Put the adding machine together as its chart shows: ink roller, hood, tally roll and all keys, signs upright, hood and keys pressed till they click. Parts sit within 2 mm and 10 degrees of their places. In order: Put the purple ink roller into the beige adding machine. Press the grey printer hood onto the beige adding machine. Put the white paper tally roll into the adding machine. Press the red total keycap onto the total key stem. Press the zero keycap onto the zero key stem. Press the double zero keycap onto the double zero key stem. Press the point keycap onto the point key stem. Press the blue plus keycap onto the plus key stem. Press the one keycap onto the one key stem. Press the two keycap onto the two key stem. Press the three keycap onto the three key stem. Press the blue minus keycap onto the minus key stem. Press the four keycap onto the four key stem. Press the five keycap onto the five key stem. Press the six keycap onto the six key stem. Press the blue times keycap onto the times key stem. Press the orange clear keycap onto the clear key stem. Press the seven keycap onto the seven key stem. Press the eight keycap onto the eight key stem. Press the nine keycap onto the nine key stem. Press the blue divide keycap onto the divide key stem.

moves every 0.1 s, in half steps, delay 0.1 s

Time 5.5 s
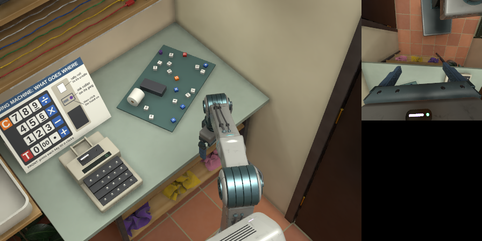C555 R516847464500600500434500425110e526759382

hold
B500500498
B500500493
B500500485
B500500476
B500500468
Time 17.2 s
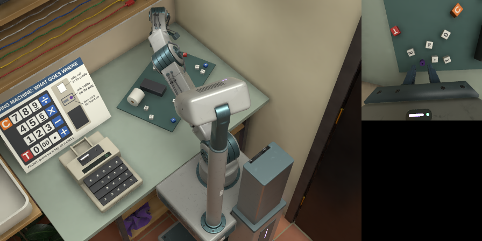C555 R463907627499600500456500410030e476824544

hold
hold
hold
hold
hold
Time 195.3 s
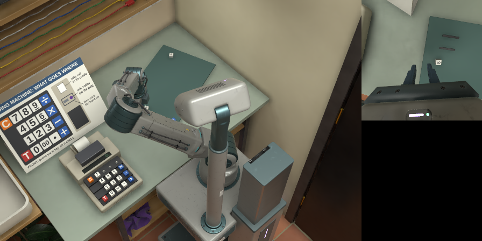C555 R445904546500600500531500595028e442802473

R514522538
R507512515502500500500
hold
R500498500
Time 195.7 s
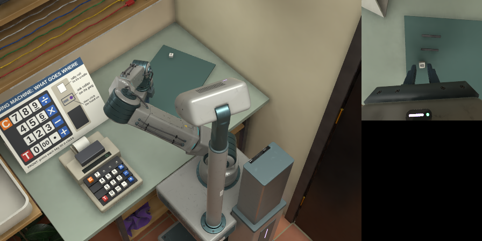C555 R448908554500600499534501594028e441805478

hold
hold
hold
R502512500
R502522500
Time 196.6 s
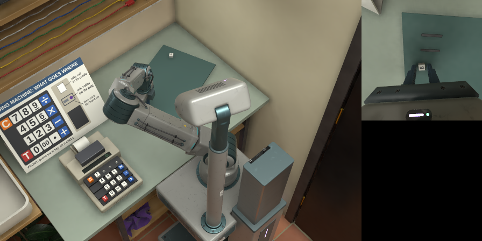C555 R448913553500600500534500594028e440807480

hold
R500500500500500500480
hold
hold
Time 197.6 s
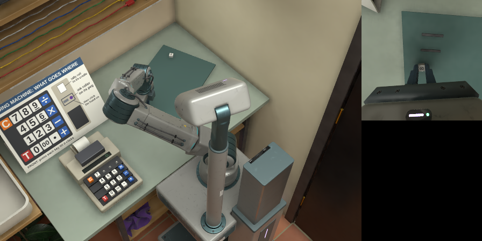C555 R447910552500600500530500595017e442803476

R472470430500426500500e529452441
R469482427500412500500e530454447
R470488431500410500500e533458459
R473490438500410500500e535460469
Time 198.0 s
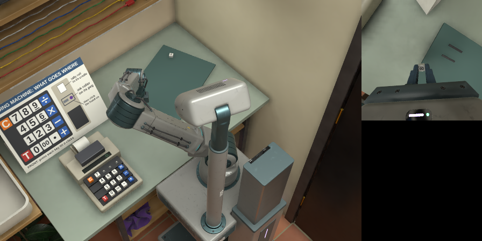C555 R441904537500600500476500597017e448793465

R476490442500410500500
R477488443498410500500
R477486447498410498500
R480484449500410500500
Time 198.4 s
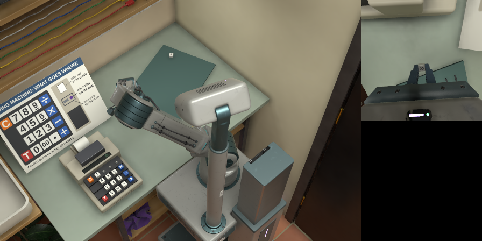C555 R436902525500600500421500561017e457785461

R482484449500410500500e538468486
R482482451500410500500e537472489
R480480453500410500500e538472495
R482480453500410500500e538472499
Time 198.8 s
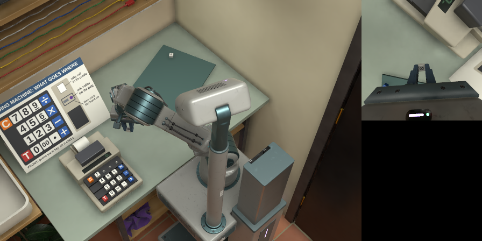C555 R432898514500600500400500498017e465778459

R482480453500410500500e536474499
R482480453500408500500e535478499
R480482453500408500500
R478484451500410500500
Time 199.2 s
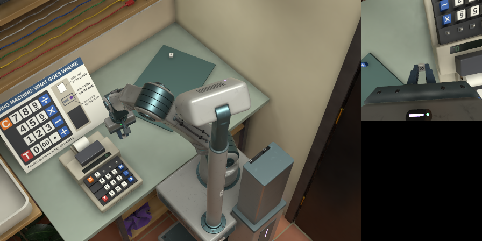C555 R428894504500600500424500435017e473773459

R476484450500410500500
R475486446500410500500
R475490444500410500500
R472492440500410500500
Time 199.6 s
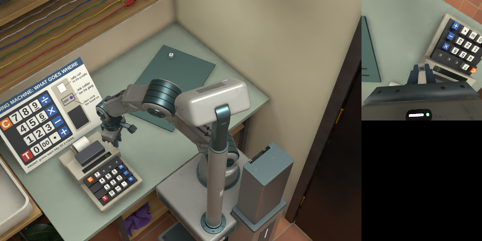C555 R423891493500600500482500402017e477770460

R469494437498410500500e502500491
R464496432500412500500
R463502428500420500500
R467508437500442500500
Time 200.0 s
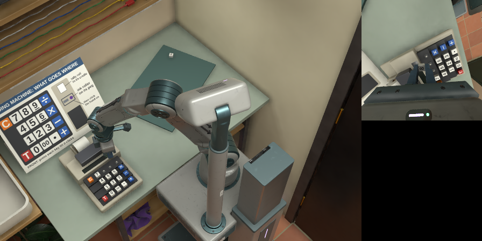C555 R416889479500600500546500411017e476771457

R477514456498466500500
R489510476498486500500
R496504493
hold
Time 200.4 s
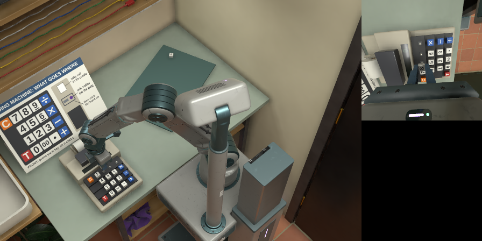C555 R412892470500600500565499424017e474772456

hold
hold
hold
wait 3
R500512498502498500500
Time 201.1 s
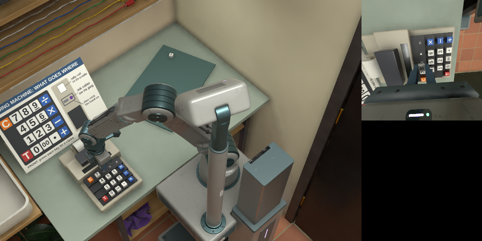C555 R412892470500600499564499423017e474772456

R500522498
R500526498
R500524500
R500520500
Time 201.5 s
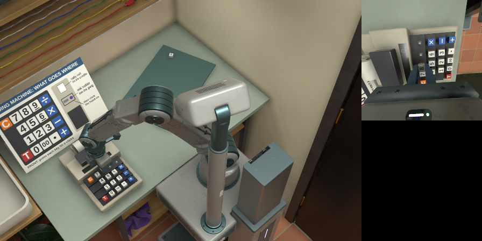C555 R412897470500600500565500424017e471774456

R500516500
R502516500
R500516500
R500514500
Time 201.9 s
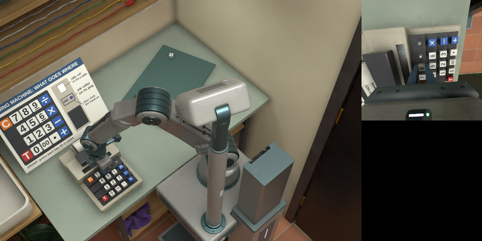C555 R412899470500600500565500424017e469775456

R500518500
hold
hold
R500508500
R500500500
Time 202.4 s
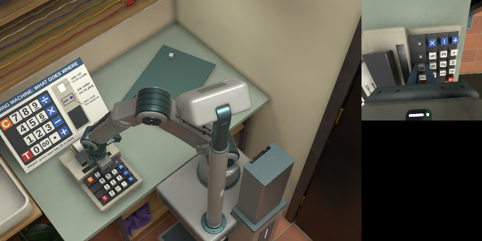C555 R412899470500600500565500424017e469776456

R500498500
hold
hold
R500498500500500500510
R500498500500500500506
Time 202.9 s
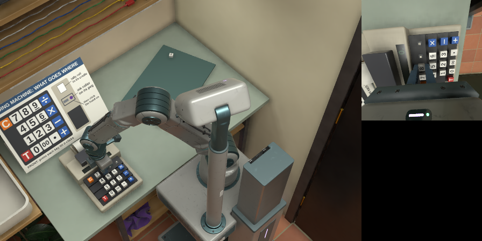C555 R412899470500600500565500424027e469775456

hold
hold
R505488507
R512470520
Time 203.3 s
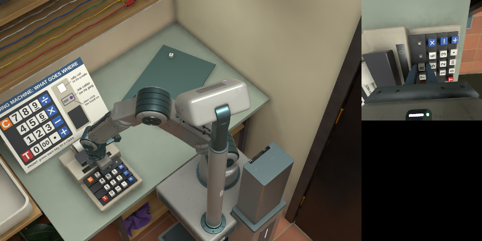C555 R412898470500600500565500424023e470775456

R526464548
R542474579498502500500e531478533
R555492603498506500505e524484538
R559504613500512500500
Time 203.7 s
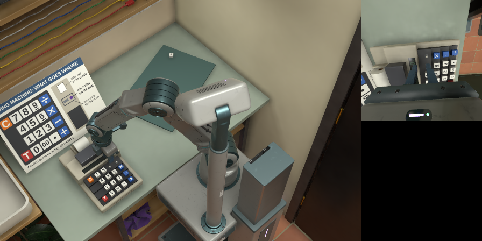C555 R418893483500600499564500423026e475771460

R559510615502516500500
R557512615500520500500
R553512616500522500500
R550512619502524500500
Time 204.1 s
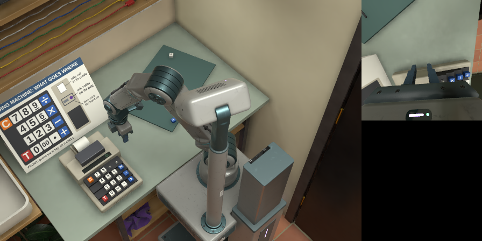C555 R432895511500600499552500415028e477771474

R548512619502524500500
R546512619500526500500e482520554
R544514620500528500500
R542514620502528500500
